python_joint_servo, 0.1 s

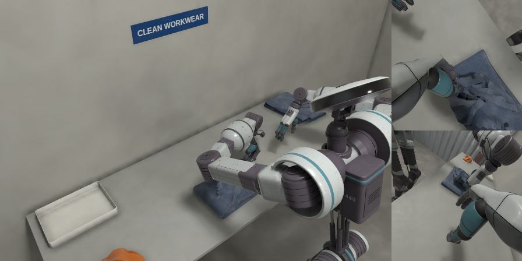R joints 56 70 -54 94 112 -74 -79, 570 -422 967, 0 1 -100, -2 100 1, 90, tips 21 3 153, 30 113 155, 6 113 154. L joints 77 9 -83 84 65 -97 -16, 588 -98 918, -1 69 -73, 0 73 69, 2, tips 23 -56 151, 30 -79 154, 6 -76 152. Torso joints 550. Base. Camera -425 934 2176, 67 -46 -58, -59 -80 -4
right.servo_j([0.980, 1.228, -0.943, 1.635, 1.963, -1.286, -1.377])
right.gripper.move(0.090)
right.move_thumb(0.021, 0.003, 0.153)
right.move_index(0.030, 0.113, 0.155)
right.move_middle(0.006, 0.113, 0.154)
left.servo_j([1.343, 0.153, -1.451, 1.469, 1.130, -1.686, -0.280])
left.gripper.move(0.002)
left.move_thumb(0.023, -0.056, 0.151)
left.move_index(0.030, -0.079, 0.154)
left.move_middle(0.006, -0.076, 0.152)
torso.move(0.550)
base.move(0.000, 0.000, 0.000)

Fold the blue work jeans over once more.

right.servo_j([0.979, 1.229, -0.943, 1.636, 1.964, -1.286, -1.378])
left.servo_j([1.330, 0.120, -1.467, 1.426, 1.109, -1.670, -0.281])
left.gripper.move(0.000)
left.move_thumb(0.026, -0.085, 0.136)
left.move_index(0.030, -0.058, 0.146)
left.move_middle(0.006, -0.069, 0.149)
